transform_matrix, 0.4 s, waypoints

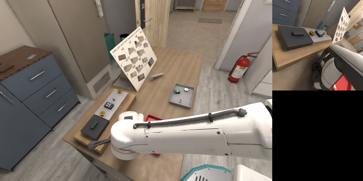R 656 46 2, 0 0 -100, 59 -80 0, 24, tips 24 36 154, 24 98 156, 9 64 89, -14 60 80, -31 60 72. Base. Camera 444 241 581, 41 -58 -70, -85 -53 -7
matrix: 0.805 0.593 0.003 0.656 0.593 -0.805 0.000 0.046 0.002 0.002 -1.000 0.002; gripper: 0.024; thumb: 0.024 0.036 0.154; index: 0.024 0.098 0.156; middle: 0.009 0.064 0.089; ring: -0.014 0.060 0.080; little: -0.031 0.060 0.072
base: 0.000 0.000 0.000

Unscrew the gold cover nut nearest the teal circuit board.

matrix: 0.770 0.638 0.001 0.661 0.638 -0.770 -0.001 0.045 0.000 0.002 -1.000 0.025; gripper: 0.028; thumb: 0.023 0.032 0.154; index: 0.024 0.102 0.156; middle: 0.009 0.062 0.100; ring: -0.014 0.057 0.086; little: -0.031 0.057 0.079
